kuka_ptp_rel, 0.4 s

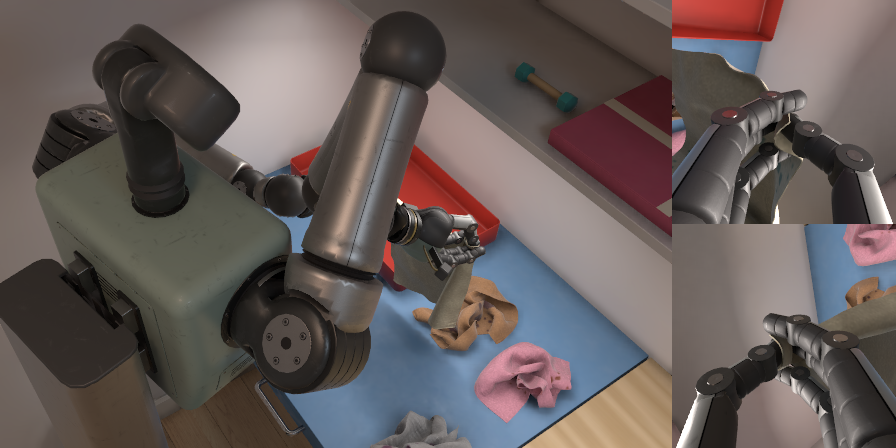R joints 136 -12 -140 137 -71 -22 73, 505 -176 385, 74 -35 -57, -52 25 -82, 0, tips 0 -4 144, 23 -6 143, 0 10 150, -23 -6 143. L joints 53 44 -93 128 24 -68 -105, 547 47 300, 83 -25 -49, 54 14 83, 0, tips 0 5 144, 23 8 143, 0 -9 149, -23 7 143. Torso joints 891. Base. Camera -283 -606 1349, 50 47 -73, 69 -73 1

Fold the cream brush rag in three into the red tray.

R: PTP_REL {A1 -4.96, A2 0.92, A3 -2.18, A4 -2.42, A5 -0.22, A6 -10.52, A7 -5.74}
R: GRIP(0.4)
L: PTP_REL {A1 -11.10, A2 0.20, A3 28.21, A4 0.67, A5 -39.78, A6 -2.79, A7 12.88}
